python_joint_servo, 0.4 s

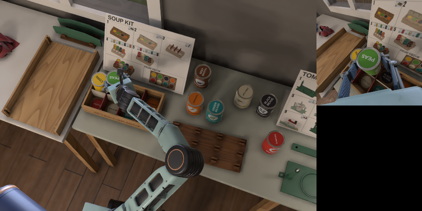R joints 45 54 76 114 88 -23 41, 619 203 178, 55 48 -68, 65 -76 0, 74. Torso joints 320. Camera -12 -242 1575, 37 15 -92, 26 -96 -6
arm.servo_j([0.792, 0.945, 1.327, 1.986, 1.536, -0.397, 0.719])
arm.gripper.move(0.074)
torso.move(0.320)

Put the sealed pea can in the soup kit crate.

arm.servo_j([0.771, 0.951, 1.314, 1.974, 1.513, -0.396, 0.742])
arm.gripper.move(0.064)
